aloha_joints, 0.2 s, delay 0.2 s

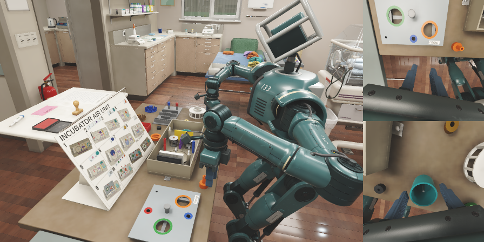R joints 82 69 -90 137 82 -87 47, 310 -239 53, 0 0 -100, 37 -93 0, 72. L joints 94 89 -81 123 -82 101 -166, 327 390 154, 0 -1 -100, -34 -94 1, 30. Torso joints 372. Base. Camera 377 952 630, 7 -89 -45, -100 -9 2
[1.642, 1.561, -1.414, 2.142, -1.440, 1.758, -2.893, 0.27, 1.429, 1.198, -1.570, 2.386, 1.437, -1.516, 0.816, 0.65, 0.372, 0.000, 0.000, 0.000]

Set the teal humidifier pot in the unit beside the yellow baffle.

[1.642, 1.561, -1.414, 2.142, -1.440, 1.758, -2.893, 0.27, 1.429, 1.198, -1.570, 2.387, 1.437, -1.516, 0.816, 0.45, 0.372, 0.000, 0.000, 0.000]
